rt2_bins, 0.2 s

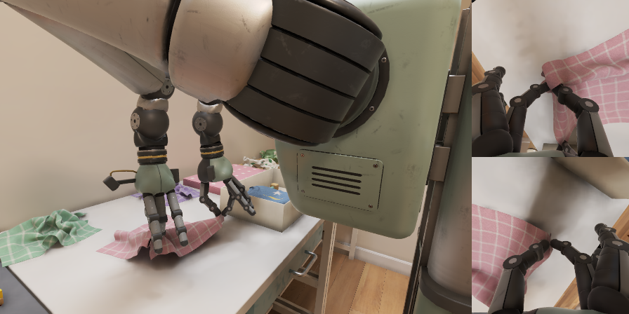R 367 -70 76, -16 -9 -98, -87 -46 18, 0, tips 0 -10 145, 23 77 145, 0 7 147, -23 84 143. L 394 119 79, -17 7 -98, 91 -37 -19, 0, tips 0 11 144, 23 -78 145, 0 -6 147, -23 -88 141. Base. Camera -17 461 352, 54 -82 -19, -83 -55 5

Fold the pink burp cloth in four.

0 115 129 120 126 133 125 255 128 128 128 128 128 128 128 128 128 128 128 128 116 128 122 131 132 133 255 128 128 128 128 128 128 128 128 128 128 128 128 128 128 128
